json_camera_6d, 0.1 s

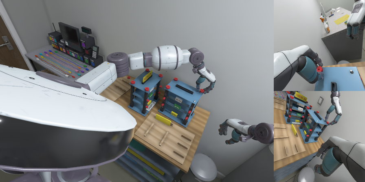R 486 251 791, -5 73 68, -3 -68 73, 31, tips 22 32 153, 33 84 154, 9 83 154. L 434 -8 967, -5 74 67, -98 -15 9, 19, tips 22 -38 153, 34 -78 154, 8 -78 155. Base. Camera 890, 5 -74 -67
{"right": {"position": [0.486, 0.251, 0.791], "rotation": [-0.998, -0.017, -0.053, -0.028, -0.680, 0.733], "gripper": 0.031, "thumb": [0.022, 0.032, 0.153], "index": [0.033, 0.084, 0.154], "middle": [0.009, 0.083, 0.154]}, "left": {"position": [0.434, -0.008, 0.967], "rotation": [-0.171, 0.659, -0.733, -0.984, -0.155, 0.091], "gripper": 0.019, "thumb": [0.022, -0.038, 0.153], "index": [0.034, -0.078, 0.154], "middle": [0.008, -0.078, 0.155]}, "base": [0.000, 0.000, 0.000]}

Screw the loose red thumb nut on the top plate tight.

{"right": {"position": [0.486, 0.252, 0.791], "rotation": [-0.998, -0.017, -0.054, -0.028, -0.680, 0.733], "gripper": 0.031, "thumb": [0.022, 0.032, 0.153], "index": [0.033, 0.083, 0.154], "middle": [0.009, 0.083, 0.154]}, "left": {"position": [0.435, -0.008, 0.967], "rotation": [-0.477, 0.565, -0.673, -0.877, -0.360, 0.319], "gripper": 0.004, "thumb": [0.022, -0.051, 0.149], "index": [0.033, -0.072, 0.153], "middle": [0.008, -0.072, 0.152]}, "base": [0.000, 0.000, 0.000]}
